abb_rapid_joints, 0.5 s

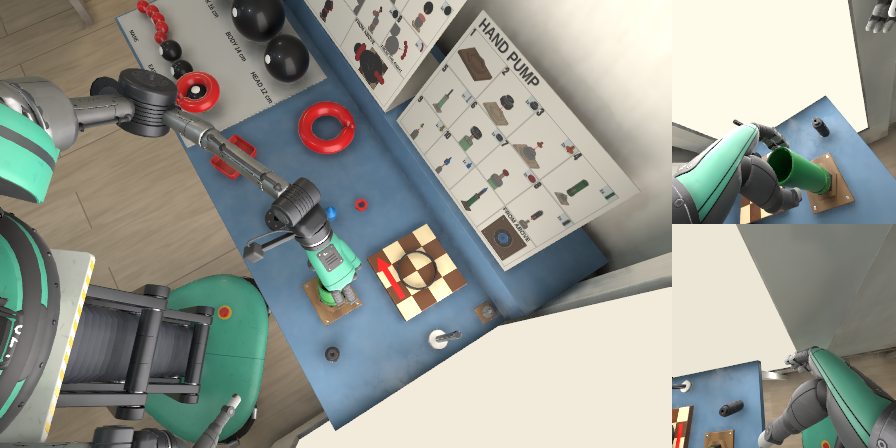R joints -36 -5 -18 139 -23 -72 107, 321 -114 941, 52 55 -65, 21 -82 -53, 96, tips 15 -12 123, 21 106 124, 4 106 125, -13 107 122, -28 104 102. L joints 17 43 -30 106 54 -61 -16, 447 162 920, 0 1 -100, -68 73 1, 57, tips 15 -11 124, 24 -82 125, 6 -82 125, -10 -40 61, -22 -40 55. Torso joints 385. Camera 474 12 1759, -3 30 -95, 100 10 0
T_ROB_R: MoveAbsJ [-35.6,-5.3,-17.9,139.3,-22.9,-72.4,106.6], vmax, fine, tool0;
T_ROB_R: g_MoveTo 96.0;
T_ROB_R: Set_thumb [15.0,-12.0,123.1];
T_ROB_R: Set_index [21.1,105.7,124.2];
T_ROB_R: Set_middle [4.0,106.3,125.3];
T_ROB_R: Set_ring [-12.5,106.7,121.6];
T_ROB_R: Set_little [-28.1,104.4,102.2];
T_ROB_L: MoveAbsJ [17.0,43.0,-30.4,106.1,54.5,-60.6,-15.7], vmax, fine, tool0;
T_ROB_L: g_MoveTo 56.5;
T_ROB_L: Set_thumb [14.5,-10.6,124.4];
T_ROB_L: Set_index [24.2,-82.3,125.4];
T_ROB_L: Set_middle [5.8,-82.0,125.3];
T_ROB_L: Set_ring [-9.8,-40.1,61.3];
T_ROB_L: Set_little [-21.7,-40.1,55.3];
Set_torso [385.1];

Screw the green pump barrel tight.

T_ROB_R: MoveAbsJ [-35.5,-5.4,-17.9,139.3,-22.9,-72.5,106.6], vmax, fine, tool0;
T_ROB_R: Set_thumb [14.9,-12.0,123.1];
T_ROB_L: MoveAbsJ [8.4,25.0,-28.3,114.3,-1.0,-81.5,46.8], vmax, fine, tool0;
T_ROB_L: g_MoveTo 56.8;
T_ROB_L: Set_thumb [14.6,-10.8,124.4];
T_ROB_L: Set_index [24.2,-82.5,125.4];
T_ROB_L: Set_middle [5.8,-82.2,125.3];
T_ROB_L: Set_ring [-9.7,-40.0,64.6];
T_ROB_L: Set_little [-20.9,-38.9,58.9];
